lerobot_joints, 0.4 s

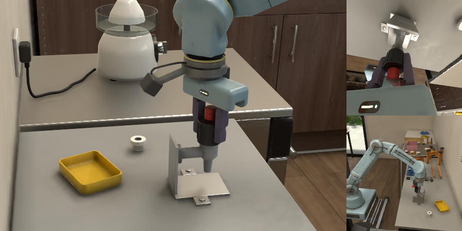R joints -17 32 -30 89 -4 76 113, 594 -21 105, 0 1 -100, 49 -87 -1, 36. Torso joints 417. Camera 820 789 495, -20 -89 -41, -98 20 3
{"j1.pos": -17.5, "j2.pos": 31.8, "j3.pos": -30.2, "j4.pos": 88.7, "j5.pos": -3.8, "j6.pos": 75.9, "j7.pos": 112.9, "grip.pos": 51, "t1.pos": 416.5}

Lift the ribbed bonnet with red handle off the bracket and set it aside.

{"j1.pos": -9.8, "j2.pos": 30.6, "j3.pos": -16.4, "j4.pos": 87.1, "j5.pos": -11.2, "j6.pos": 74.8, "j7.pos": 68.7, "grip.pos": 0, "t1.pos": 416.6}
